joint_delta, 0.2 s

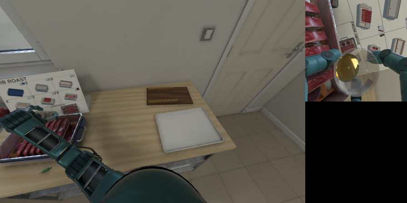R joints -63 49 82 5 -90 75, 451 564 172, 79 34 -51, 60 -57 56, 52, tips 0 -36 152, 26 15 151, -33 19 152. Torso joints 545. Base. Head 0 47. Camera 110 0 639, 68 0 -73, 0 -100 0

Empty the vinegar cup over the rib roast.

R485513465448486444485t499513496i497500500m515484493 B500500500
